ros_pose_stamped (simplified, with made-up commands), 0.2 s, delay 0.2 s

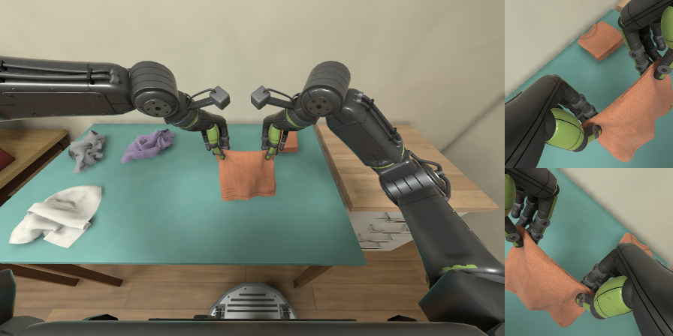R 445 -39 1054, -15 17 -97, 96 28 -10, 3, tips 16 33 125, 20 52 126, 3 51 126, -12 47 122, -27 49 109. L 444 81 1054, -14 -18 -97, -96 26 9, 2, tips 16 -34 124, 22 -52 126, 4 -51 126, -13 -47 122, -28 -49 109. Base. Head 0 48. Camera 102 1 1370, 67 0 -74, 0 -100 0
right_pose: {position: {x: 0.4451, y: -0.0389, z: 1.0540}, orientation: {x: -0.601, y: -0.791, z: -0.024, w: 0.113}}
right_gripper: {position: 0.0034}
right_thumb: {thumb_x: 0.0159, thumb_y: 0.0333, thumb_z: 0.1249}
right_index: {index_x: 0.0202, index_y: 0.0520, index_z: 0.1261}
right_middle: {middle_x: 0.0033, middle_y: 0.0514, middle_z: 0.1259}
right_ring: {ring_x: -0.0121, ring_y: 0.0471, ring_z: 0.1219}
right_little: {little_x: -0.0272, little_y: 0.0490, little_z: 0.1093}
left_pose: {position: {x: 0.4440, y: 0.0814, z: 1.0543}, orientation: {x: 0.606, y: -0.787, z: 0.026, w: 0.112}}
left_gripper: {position: 0.0021}
left_thumb: {thumb_x: 0.0162, thumb_y: -0.0343, thumb_z: 0.1243}
left_index: {index_x: 0.0221, index_y: -0.0517, index_z: 0.1259}
left_middle: {middle_x: 0.0045, middle_y: -0.0512, middle_z: 0.1256}
left_ring: {ring_x: -0.0125, ring_y: -0.0470, ring_z: 0.1217}
left_little: {little_x: -0.0280, little_y: -0.0490, little_z: 0.1093}
base: {forward: 0.0000, left: 0.0000, turn_left: 0.000}
head: {pan: 0.002, tilt: 0.836}

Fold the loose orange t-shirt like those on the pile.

right_pose: {position: {x: 0.3954, y: -0.0455, z: 1.0425}, orientation: {x: -0.604, y: -0.781, z: 0.035, w: 0.157}}
right_gripper: {position: 0.0000}
right_thumb: {thumb_x: 0.0171, thumb_y: 0.0541, thumb_z: 0.1177}
right_index: {index_x: 0.0196, index_y: 0.0391, index_z: 0.1211}
right_middle: {middle_x: 0.0041, middle_y: 0.0459, middle_z: 0.1233}
right_ring: {ring_x: -0.0121, ring_y: 0.0476, ring_z: 0.1217}
right_little: {little_x: -0.0271, little_y: 0.0492, little_z: 0.1093}
left_pose: {position: {x: 0.3972, y: 0.0750, z: 1.0413}, orientation: {x: 0.606, y: -0.779, z: -0.036, w: 0.158}}
left_gripper: {position: 0.0000}
left_thumb: {thumb_x: 0.0170, thumb_y: -0.0522, thumb_z: 0.1181}
left_index: {index_x: 0.0200, index_y: -0.0410, index_z: 0.1216}
left_middle: {middle_x: 0.0046, middle_y: -0.0460, middle_z: 0.1229}
left_ring: {ring_x: -0.0125, ring_y: -0.0472, ring_z: 0.1217}
left_little: {little_x: -0.0279, little_y: -0.0497, little_z: 0.1093}
base: {forward: -0.0001, left: 0.0000, turn_left: 0.000}
head: {pan: 0.005, tilt: 0.835}
